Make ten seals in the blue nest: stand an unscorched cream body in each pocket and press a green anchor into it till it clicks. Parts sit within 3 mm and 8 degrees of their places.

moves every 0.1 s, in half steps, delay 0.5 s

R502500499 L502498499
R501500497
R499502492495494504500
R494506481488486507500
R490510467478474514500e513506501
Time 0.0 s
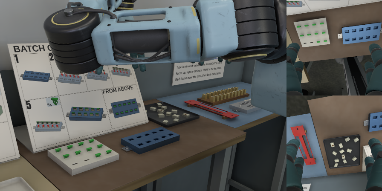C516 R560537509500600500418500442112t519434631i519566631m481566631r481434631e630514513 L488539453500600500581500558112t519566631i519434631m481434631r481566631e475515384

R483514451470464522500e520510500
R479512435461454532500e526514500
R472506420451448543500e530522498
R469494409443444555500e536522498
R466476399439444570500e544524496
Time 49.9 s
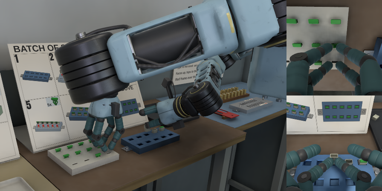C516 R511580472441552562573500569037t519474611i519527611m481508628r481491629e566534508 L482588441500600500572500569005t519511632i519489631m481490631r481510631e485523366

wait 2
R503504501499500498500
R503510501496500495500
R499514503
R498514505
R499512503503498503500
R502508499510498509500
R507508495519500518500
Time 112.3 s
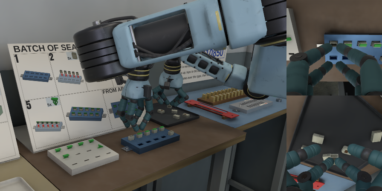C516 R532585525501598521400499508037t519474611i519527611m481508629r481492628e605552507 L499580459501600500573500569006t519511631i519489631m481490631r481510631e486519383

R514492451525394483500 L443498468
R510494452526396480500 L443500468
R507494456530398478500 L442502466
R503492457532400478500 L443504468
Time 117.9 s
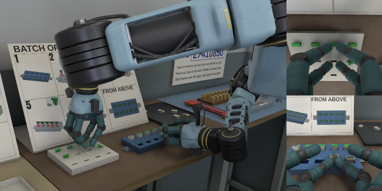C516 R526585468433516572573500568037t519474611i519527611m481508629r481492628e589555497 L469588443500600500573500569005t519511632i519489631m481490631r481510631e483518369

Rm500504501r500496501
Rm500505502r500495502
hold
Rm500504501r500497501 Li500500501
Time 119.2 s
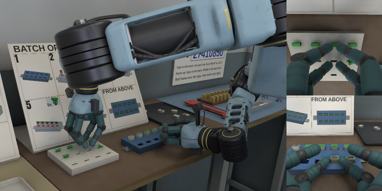C516 R526585468433516572573500568037t519474611i519527611m481516631r481484631e589555497 L469588443500600500573500569005t519511632i519490631m481490631r481510631e483518369

R502460499e500458500 L502500499e508476509
R502460499e500460500 L502498499i500499500e507476510
R502468499e500468500 Lt500499499e506480508
R502478499e500478500
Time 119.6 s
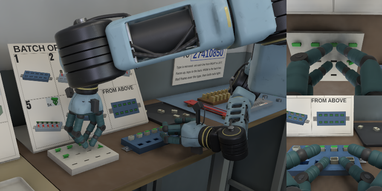C516 R526583468433516572573500568037t519474611i519527611m481517631r481484631e589552497 L469588443501600500573500569005t519511632i519490631m481490631r481510631e484517370

Li500500501
hold
Lt500501500
Li500501500
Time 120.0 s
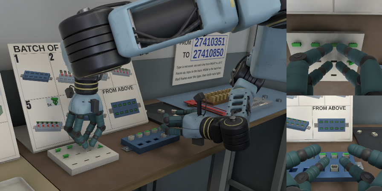C516 R526577468433516572573500568037t519474611i519527611m481517631r481484631e589547497 L469588443501600500573500569005t519511632i519490630m481490631r481510631e485514371

hold
hold
hold
R503486512490500498500 Lt500496501i500505500m500504500r500495500
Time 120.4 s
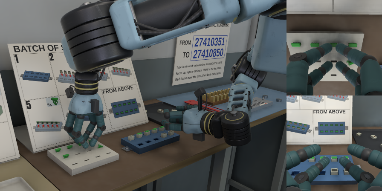C516 R526575468433516572573500568037t519474611i519527611m481517631r481484631e589545497 L469588443501600500573500569005t519510631i519489631m481490631r481510631e485512371

R507476527477502497500 Li500506500m500505500
R513472551450508506500 L502498499t500495500r500495500
R521480569427518518500 Lt500498499i500504498m500502499r500498499
R526490580412528529500 Lt500495497i500510495m500506497r500493496
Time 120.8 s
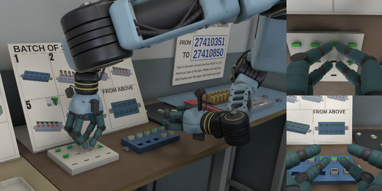C516 R526575468433516572573500568037t519474611i519527611m481517631r481484631e589545497 L469588443500600500573500569005t519511631i519489631m481490631r481510631e485512371

R527496584408538533500 Li500511494m500507496r500492496
R529504583408544533500 Lt500495497m500508496r500492496
R529508583409550531500 Lt500494498i500511495m500509496r500491496
R530512581412556527500 L502494499t500493497i500512494m500510495r500490495
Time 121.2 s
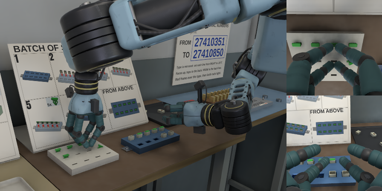C516 R527572473434529570575512566037t519474611i519527611m481517631r481483631e595541505 L469588443500600500573500569001t519508632i519491633m481493631r481507632e485512371

R529516579413562526500 L502488499t500492497i500513494m500511495r500489495
R530518574416568523500 L502480499
R531520572419574520500 L502476499
R529520568422578516500 L502476499
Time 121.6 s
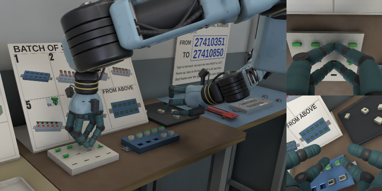C516 R531572487441553560579554530037t519474611i519527611m481517631r481483631e611533516 L469588443500600500573500569000t519507630i519493631m481494630r481506630e485512371

R528520564425582513500 L504476498
R526520561430586508500 L518470505
R524520557433590505500 L539462516
R520520552437594501500 L577460532
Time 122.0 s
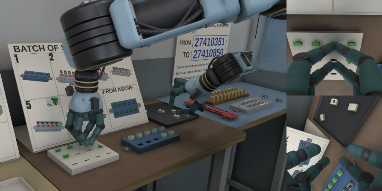C516 R536575499450571549572566477037t519474611i519527611m481517631r481483631e620525522 L469586443500600500573500569000t519507631i519493631m481494630r481505630e485511371

R518522547441596499500 L611464546
R515522539447600499500 L636476557
R512524532454598498500 L638490558
R507522521468586501500 L616506548500500500500
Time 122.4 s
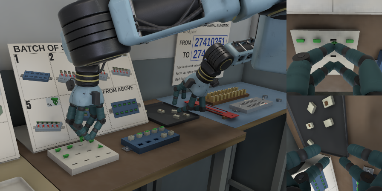C516 R541580512465588532537544418037t519474611i519527611m481517631r481483631e628513527 L470581444500600500573500569000t519507631i519493631m481494630r481505630e484509370

R502520510479566502500 L587516535
R500512500490540502500 L548514516
L522508506
hold
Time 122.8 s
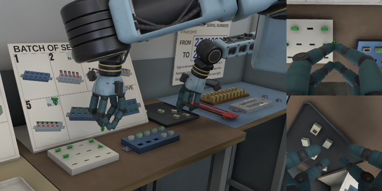C516 R544584519478596516483512402037t519474611i519527611m481517631r481483631e628511527 L489576452500600500573500569000t519507631i519493631m481494630r481505630e485510378

hold
hold
hold
hold
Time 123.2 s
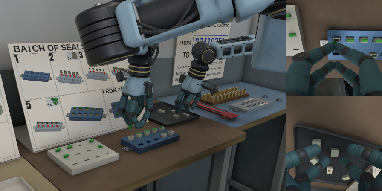C516 R545588522482598510448500414037t519474611i519527611m481517631r481483631e628514526 L502578458500600500572501569000t519507631i519493631m481494630r481505630e488513383

L498498496
R500496496
L498498496
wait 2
L501500497
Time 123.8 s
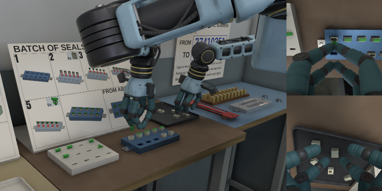C516 R545588521482598510447499415037t519474611i519527611m481517631r481483631e628514526 L503578458500600500573500569000t519507631i519493631m481494630r481505630e488513384

hold
R501500497 L501502497t500491495i500516492m500513493r500487493
R501510497503500501500 L500510496t500486492i500522487m500520488r500480488
R500520496503502501500 L502518495i500523486m500521488r500479487
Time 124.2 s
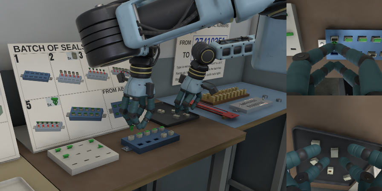C516 R545587521482598510448500415037t519474611i519527611m481517631r481483631e628514526 L502578458500600500573500569000t519507631i519493631m481494630r481505630e488513383

R500524496 L502520495i500524486
R499522498 L503518497
R501516497 L501512497
R501510497 L501510497
R501504497 L501510497
L501510497
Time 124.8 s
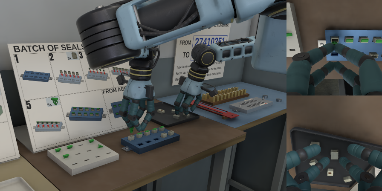C516 R545590521482598511447500415037t519474611i519527611m481517631r481483631e628515526 L503580458500600500572500569000t519507630i519493631m481494630r481505630e488513383

hold
hold
hold
L501498497
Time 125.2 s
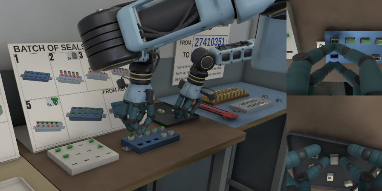C516 R545592521482598511447500415037t519474611i519527611m481517631r481483631e627517525 L503583458500600500573500569000t519507630i519493631m481494630r481505630e489514383

L501490497
L501482497
L500478496
L500482496
hold
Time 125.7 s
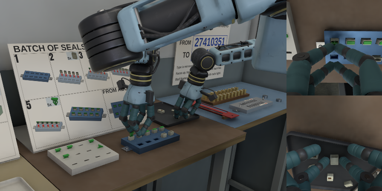C516 R545593521482598511447500415037t519474611i519527611m481517631r481483631e627517525 L503583458500600500573500569000t518507630i519493631m481494630r481505630e489515383

hold
hold
Rm500496501r500504501
Rm500491497r500509497
